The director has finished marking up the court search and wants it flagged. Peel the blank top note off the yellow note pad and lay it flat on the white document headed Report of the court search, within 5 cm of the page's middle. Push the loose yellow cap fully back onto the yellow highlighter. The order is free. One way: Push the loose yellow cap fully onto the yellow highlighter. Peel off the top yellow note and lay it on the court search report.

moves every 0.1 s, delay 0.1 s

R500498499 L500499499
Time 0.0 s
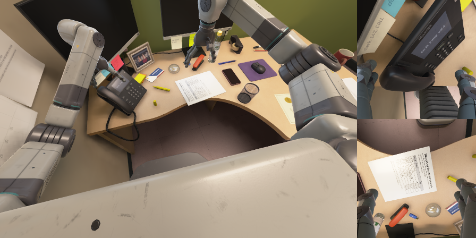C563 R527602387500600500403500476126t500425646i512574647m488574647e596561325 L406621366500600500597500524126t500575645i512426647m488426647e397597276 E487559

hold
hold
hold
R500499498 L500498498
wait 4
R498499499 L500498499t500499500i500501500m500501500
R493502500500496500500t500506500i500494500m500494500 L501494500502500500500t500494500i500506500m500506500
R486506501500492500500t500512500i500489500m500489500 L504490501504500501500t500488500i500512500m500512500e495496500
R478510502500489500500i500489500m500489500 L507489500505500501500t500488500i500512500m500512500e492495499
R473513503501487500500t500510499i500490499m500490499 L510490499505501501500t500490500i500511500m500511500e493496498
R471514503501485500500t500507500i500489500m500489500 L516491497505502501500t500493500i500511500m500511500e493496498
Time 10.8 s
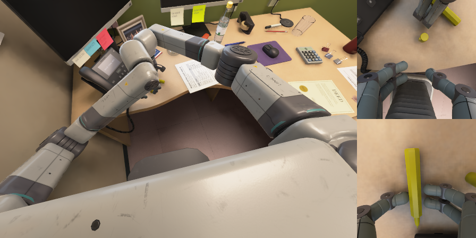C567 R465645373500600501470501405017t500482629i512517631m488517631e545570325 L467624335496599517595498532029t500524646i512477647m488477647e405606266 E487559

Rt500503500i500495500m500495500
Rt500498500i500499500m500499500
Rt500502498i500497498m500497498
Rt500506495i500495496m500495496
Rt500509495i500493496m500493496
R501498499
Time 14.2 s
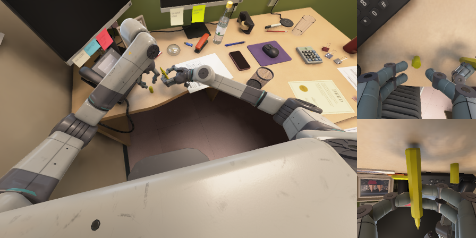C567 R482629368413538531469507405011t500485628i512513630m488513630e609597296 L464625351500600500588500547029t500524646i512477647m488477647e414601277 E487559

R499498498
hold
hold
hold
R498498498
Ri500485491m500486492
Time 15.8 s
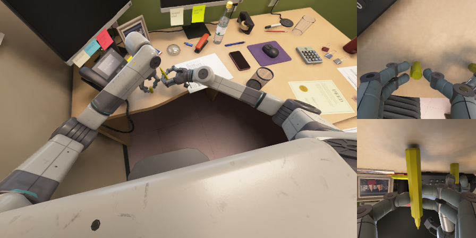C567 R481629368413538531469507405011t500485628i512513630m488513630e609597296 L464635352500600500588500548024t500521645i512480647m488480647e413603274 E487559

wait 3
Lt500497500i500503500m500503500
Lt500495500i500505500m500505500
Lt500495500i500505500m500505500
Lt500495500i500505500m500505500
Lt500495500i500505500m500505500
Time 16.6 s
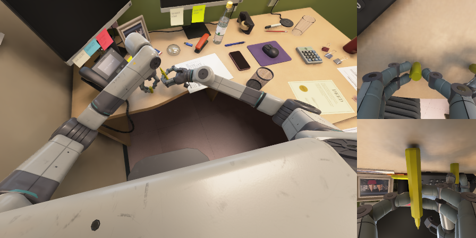C567 R481629368413538531469507405011t500485628i512513630m488513630e609597296 L464635352500600500588500548014t500516646i512485647m488484647e413603274 E487559

Lt500497499i500503499m500503499
Lt500498500i500502500m500502500
Lt500497499i500502499m500502499
Lt500494498i500504499m500504499
Lt500491496i500507497m500507497
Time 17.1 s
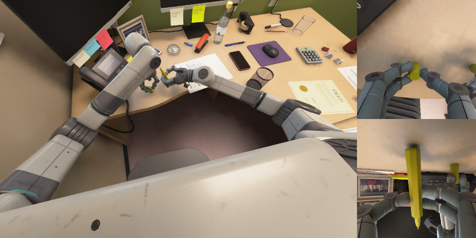C567 R481629368413538531469507405011t500485628i512513630m488513630e609597296 L464635352500600500588500548009t500513645i512487647m488487647e413603274 E487559

hold
Li500507498
Lm500506498
hold
hold
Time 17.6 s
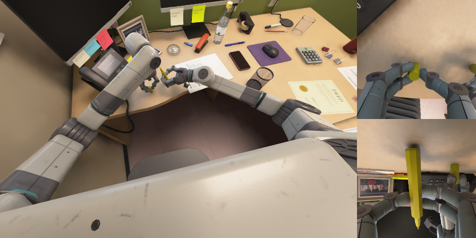C567 R481629368413538531469507405011t500485628i512513630m488513630e609597296 L464635352500600500588500548006t500512645i512488647m488488646e413603274 E487559

L500490498
L500481500500500499500
L501471505499500497500
L503465511498499494500e507483517
L505460517497499492500e509479520
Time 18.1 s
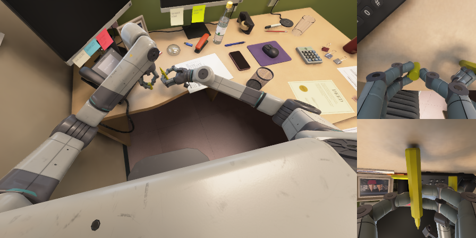C567 R481629368413538531469507405011t500485628i512513630m488513630e609597296 L465625354504600499587497549006t500512645i512488647m488488646e415599278 E487559

L506457520497499490500e513476522
L506457521496499490500e514474522
R499498499 L507457521497499489500e512471521
L507461520497499489500
L507466518497498490500
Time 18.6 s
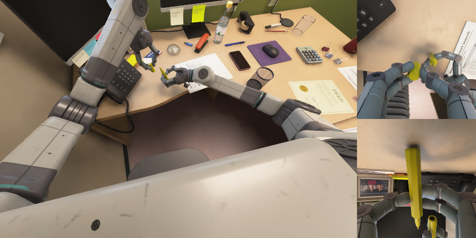C567 R481629368413538531469507405011t500485628i512513630m488513630e609597296 L469603366523597493584483551006t500512645i512488647m488488646e421585289 E487559

L507485511498499492500
L507501504499499494500
L503505500
L500501498500500499500
L499499498
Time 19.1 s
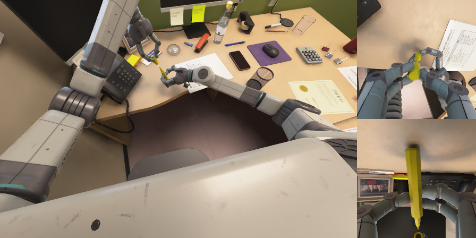C567 R481629368413538531469507405011t500485628i512513630m488513630e609597296 L472600369532594491582477553006t500512645i512488647m488488646e424583290 E487559

hold
L500500498
Rt500515492 L502503497501499501500
L505506497502499502500
L505506497502500502500
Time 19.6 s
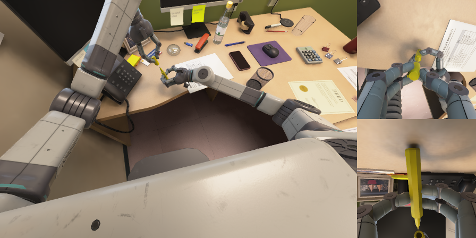C567 R481629368413538531469507405011t500485629i512513630m488513630e609597296 L473602369531595492582478553006t500512645i512488647m488488646e424584290 E487559

L503505497
L501504498
L501504498
hold
hold
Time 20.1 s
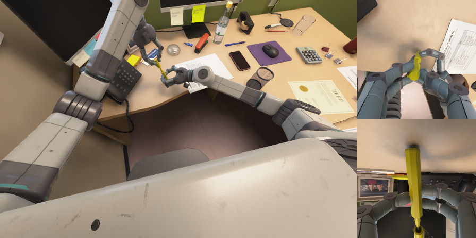C567 R481629368413538531469507405011t500485629i512513630m488513630e609597296 L475605368530595493582478553006t500512645i512488647m488488646e425586289 E487559

hold
hold
Lt500494498i500507497
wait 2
L500501499
L501505499
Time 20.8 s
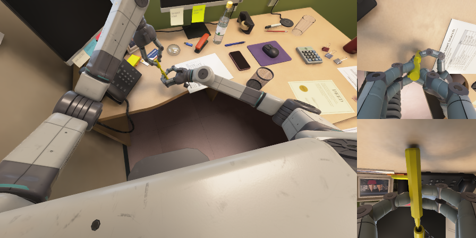C567 R481629368413538531469507405011t500485629i512513630m488513630e609597296 L475605368530595493582478553007t500512645i512489646m488489646e425586289 E487559

L502507498
L503507498
L503507498
L503508498
L503508498
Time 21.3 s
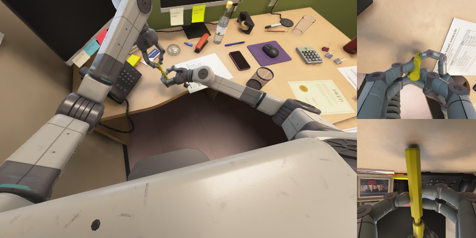C567 R481629368413538531469507405011t500485629i512513630m488513630e609597296 L476609368530595493582478553007t500512645i512489646m488489646e426588288 E487559

L502507498i500506498m500504499
L501504498
hold
hold
Lt500495498i500504498m500503499
Lt500498499i500502499m500501499
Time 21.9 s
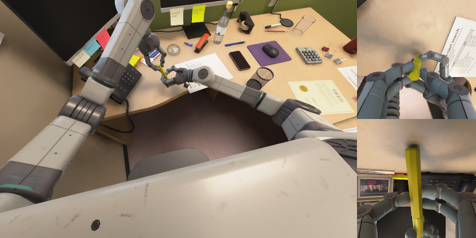C567 R481630368413538531469507405011t500485629i512513630m488513630e609597296 L478612368530595493582478553008t500513645i512488646m488488646e426589288 E487559

Lt500501500i500499500m500499500
Lt500502500i500499500m500499500
Lt500502500i500498500m500498500
Lt500503500i500498500m500497500
Lt500506500i500494500m500493500
Lt500511500i500487500m500486500
Lt500512500i500486500m500486500
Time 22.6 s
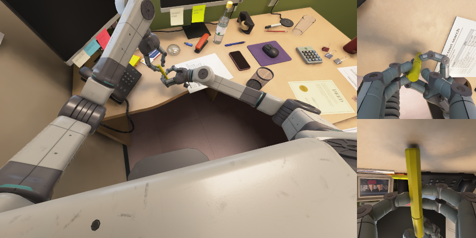C567 R481629368413538531469507405011t500485629i512513630m488513630e609597296 L478612368530595493582478553021t500520645i512482646m488481646e426589287 E487559

Lt500509500i500490500m500491500
Lt500505500
hold
L499497499
L495492499
L491486498
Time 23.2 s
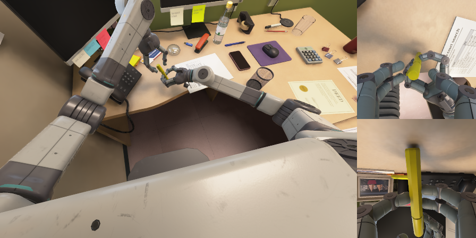C567 R481629368413538531469507405011t500485629i512513630m488513630e609597296 L477612368530595493582478553040t500529645i512472646m488472646e426589288 E487559

L484482495
L479483491e485497499
L480492489
L484500489
L491502493
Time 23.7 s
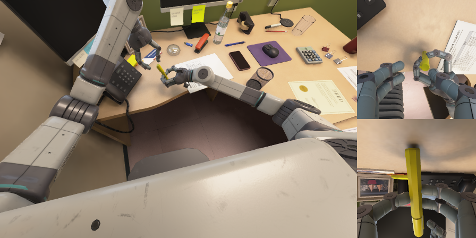C567 R481630368413538531469507405011t500485629i512513630m488513630e609597296 L469606365530595493582478553040t500529645i512472646m488472646e419590286 E487559

hold
hold
L501502499
L502506498
L503508498
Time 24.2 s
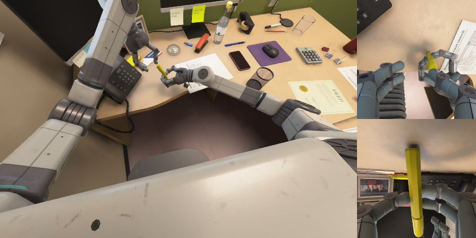C567 R481630368413538531469507405011t500485629i512513630m488513630e609597296 L468608364530595493582478553040t500529645i512472646m488472646e419591285 E487559

L503508498
L503508498
L504511498t500502501
L505513498t500504502
L505514497499500501500t500506502
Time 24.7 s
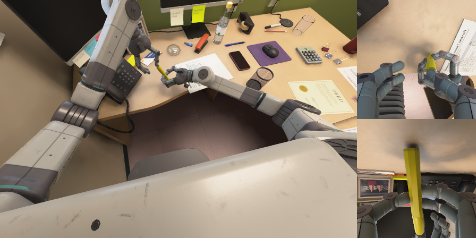C567 R482630368413538531469507405011t500485629i512512629m488513630e609597296 L469611364531595494582477553034t500523643i512472646m488472646e419592285 E487559

L505513497t500510503
Ri500487494m500485491 Lt500513504
Lt500516505
Lt500518506
L504507496t500520506
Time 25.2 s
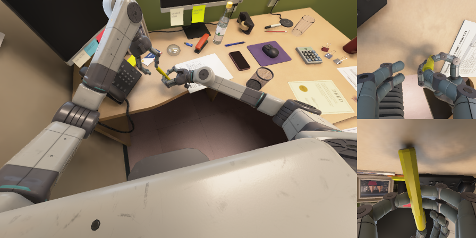C567 R482631368413539531469508405011t500484629i512512628m488513631e609597296 L469612365531595494582477553031t500521642i512472646m488472646e420593284 E487559

L501500497t500521506
L497491498t500521505
L491481500500502502500t500519504e493486507
L485475502501504503500t500513502e483475510
L477477505502510504500t500497499e476467511
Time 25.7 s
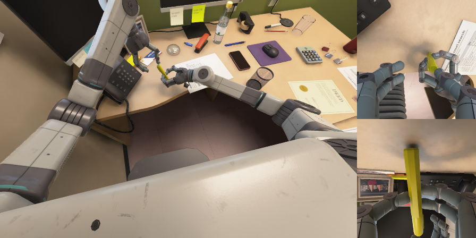C567 R481630368413538531469507405011t500484629i512512629m488513630e609597296 L466605365528596493584479550053t500543648i512472646m488472646e415587286 E487559

L473485508503515505500t500488498e476465509
L471491510504517506500t500487497e477464508
L472492510504517506500e480465506
L472493510504517506500t500496499e483467504
L472493510505517506500e486468503
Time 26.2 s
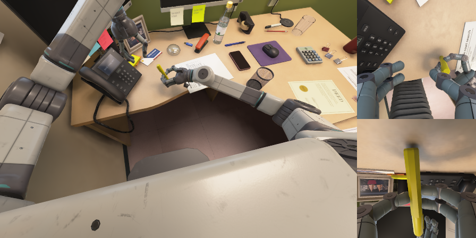C567 R481629367413538531469507405011t500484629i512512630m488513630e609597296 L451600370516598493597486522041t500530645i512472646m488472646e403569289 E487559

L472493510505517506500e489472502
L472493510504517506500e495480501
L472494509504517505500
L474494509504516505500
Rt500516490i500487494 L479495507504514505500
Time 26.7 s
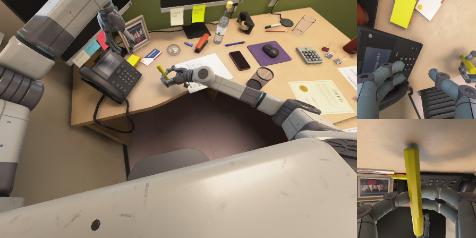C567 R481629368413538531469507405011t500484629i512512630m488513630e609597296 L436598376504600497599496490040t500529645i512472646m488472646e399560289 E487559

L484495505503510504500
L491496502502505502500
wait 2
L500499498500500500500
hold
Lt500502501i500498501m500497501
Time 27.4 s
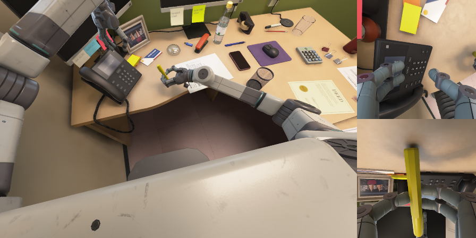C567 R481629368413538531469507405011t500484629i512512630m488513630e609597296 L432597378500600500598500480040t500529645i512472646m488472646e398558289 E487559

Lt500513504i500487503m500487503
Lt500526504i500475503m500475503
Lt500536500i500462500m500462500
Lt500532497i500465497m500465497
Lt500521497i500478497
Lt500512498i500490498
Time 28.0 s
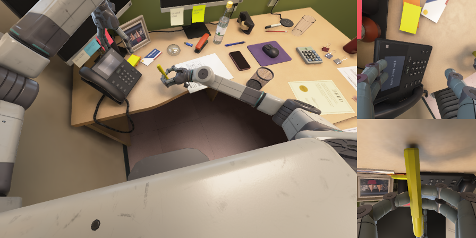C567 R481629368413538531469507405011t500484629i512512630m488513630e609597296 L432597378500600500598500480118t500567647i512432648m488432648e398559289 E487559

Lt500506498
Lm500499500
R499495499500500498500 Lt500495499i500505499m500506500
R498491499499500495500 Lt500489500i500511500m500512500
R497489500496500491500 Lt500488500i500511499m500512500
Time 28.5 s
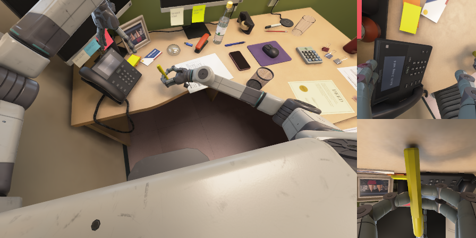C567 R481629368414540531469508405011t500484629i512512630m488513630e610593299 L432597378500600500598500480125t500572646i512430647m488430647e398559289 E487559

R496491501494500486500t500517489m500487493e495463531 Lt500489500i500511500m500511500
R495494504494500483500e487465532 Lt500492500i500511500m500511500
R494498507493501481500 Lt500494500i500512500m500512500
R492501506492501481500 Lt500495500i500511500m500511500
R491500506493500481500 Lt500494499i500511498m500511497
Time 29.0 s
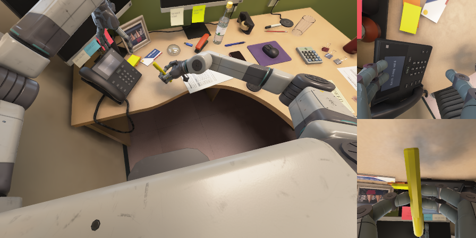C567 R479627370428565526471506405011t500484629i512512630m488513630e602577314 L432597378500600500598500480092t500557646i512448647m488448647e398559289 E487559

R492501506493500482500 Lt500493500i500512494m500512493
R492501506493501482500 Lt500492500i500512489m500513488
R491502506493501481500 Lt500491498i500506493m500505493
R491504506493500481500 Lt500491495i500504494m500503494
R491506506493500481500 Lt500491492i500502496m500501497
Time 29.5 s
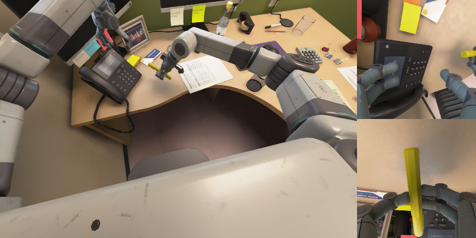C567 R475630374455588517472504404011t500484629i512512630m488513630e584570324 L432597378500600500598500480065t500546645i512464638m488464637e398559289 E487559

R491509506493500481500
R491512506493501482500 Lt500495493
R492515505493501482500 Lt500496495
R493517504494500483500 Lt500497501i500503499m500503499
R494516504496500486500 Lt500501501i500499500m500499500
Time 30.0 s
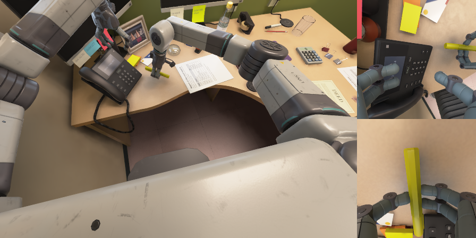C567 R471637377487599504472500404011t500484629i512512630m488513630e557566327 L432597378500600500598500480053t500536634i512466634m488466634e398559289 E487559

R496515502497500490500 Lt500500499i500501500m500501500
R499513500 Lt500500496i500499500m500499500
R501509499500500499500 Li500499500m500499500
R502504499
hold
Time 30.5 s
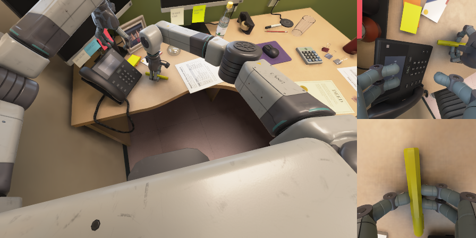C567 R470645378500600500472500404011t500484629i512512630m488513630e547568326 L432597378500600500598500480053t500536633i512466634m488466634e398559289 E487559

hold
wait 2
L501499499
R502497500 L502499499
hold
hold
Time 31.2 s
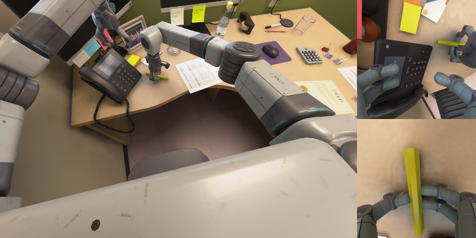C567 R471645378499600500472500404011t500484629i512512630m488513630e548568326 L432597378500600500598500480053t500536632i512466634m488466634e398559289 E487559

L501498499
hold
Rt500513492i500490495m500490495
Rt500505498i500496499m500496499
Rt500499500i500501500m500501500
Rt500499500
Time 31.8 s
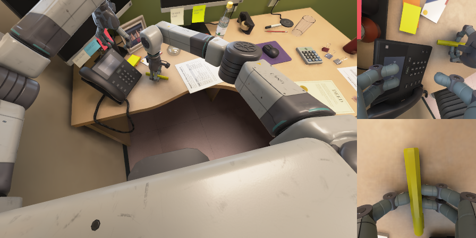C567 R471645378499600500472500404013t500483630i512513631m488514631e548568326 L432597378500600500598500480053t500536632i512466634m488466634e399559289 E487559

Rt500498499i500501499m500501499
Rt500498499i500502499m500502499
Rt500495500i500507499m500506499
Rt500489501i500511500m500511500
Rt500492501
